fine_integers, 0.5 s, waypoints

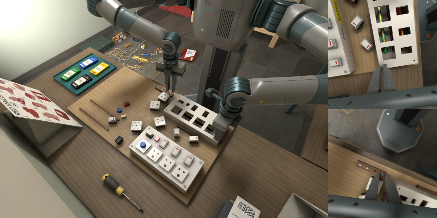R 422 -57 65, 0 0 -100, -25 97 0, 19. L 545 266 88, 0 0 -100, -100 3 0, 8. Base. Camera 950 320 727, -48 -39 -79, -60 80 -3
42222,-5671,6547,-4031,31149,1,1896,54527,26596,8753,21878,-22500,32,754,0,0,0

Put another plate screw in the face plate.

42222,-5671,6547,-3867,31144,-84,1896,54488,26316,8753,21875,-22467,-58,49,-7,25,3
